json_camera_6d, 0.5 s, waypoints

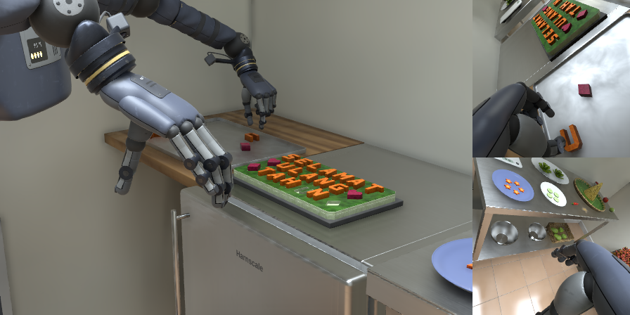R -72 34 759, 2 95 30, 98 5 -20, 96, tips 15 -12 123, 21 106 124, 4 106 125, -13 107 122, -28 104 102. L 53 -94 1814, 2 95 30, -57 -23 78, 19, tips 15 -23 124, 15 -71 125, 6 -44 74, -10 -40 66, -22 -39 60. Base. Camera 510, -2 -95 -30
{"right": {"position": [-0.072, 0.034, 0.759], "rotation": [0.209, -0.296, 0.932, 0.978, 0.047, -0.204], "gripper": 0.096, "thumb": [0.015, -0.012, 0.123], "index": [0.021, 0.106, 0.124], "middle": [0.004, 0.106, 0.125], "ring": [-0.013, 0.107, 0.122], "little": [-0.028, 0.104, 0.102]}, "left": {"position": [0.053, -0.094, 1.814], "rotation": [-0.818, 0.185, -0.544, -0.574, -0.233, 0.785], "gripper": 0.019, "thumb": [0.015, -0.023, 0.124], "index": [0.015, -0.071, 0.125], "middle": [0.006, -0.044, 0.074], "ring": [-0.010, -0.040, 0.066], "little": [-0.022, -0.039, 0.060]}, "base": [0.000, 0.000, 0.000]}

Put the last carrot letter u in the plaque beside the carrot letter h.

{"right": {"position": [-0.072, 0.034, 0.759], "rotation": [0.209, -0.296, 0.932, 0.978, 0.047, -0.204], "gripper": 0.096, "thumb": [0.015, -0.012, 0.123], "index": [0.021, 0.106, 0.124], "middle": [0.004, 0.106, 0.125], "ring": [-0.013, 0.107, 0.122], "little": [-0.028, 0.104, 0.102]}, "left": {"position": [0.050, -0.089, 1.831], "rotation": [-0.818, 0.186, -0.544, -0.575, -0.238, 0.783], "gripper": 0.019, "thumb": [0.015, -0.024, 0.124], "index": [0.015, -0.071, 0.125], "middle": [0.006, -0.043, 0.074], "ring": [-0.010, -0.040, 0.066], "little": [-0.022, -0.039, 0.059]}, "base": [0.000, 0.000, 0.000]}
